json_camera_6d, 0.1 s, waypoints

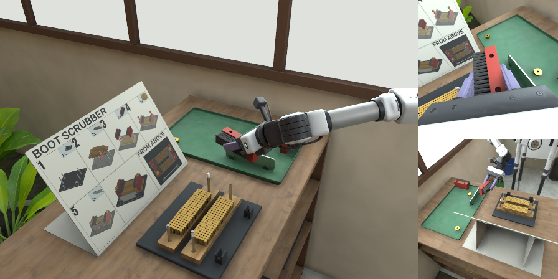R 73 9 1030, -55 15 82, 72 -40 56, 52. Base. Camera 729, -2 -83 -55
{"arm": {"position": [0.073, 0.009, 1.030], "rotation": [-0.412, -0.904, -0.110, 0.723, -0.398, 0.565], "gripper": 0.052}, "base": [0.000, 0.000, 0.000]}

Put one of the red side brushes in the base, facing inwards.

{"arm": {"position": [0.049, 0.027, 0.990], "rotation": [-0.497, -0.846, -0.192, 0.545, -0.477, 0.690], "gripper": 0.042}, "base": [0.000, 0.000, 0.000]}
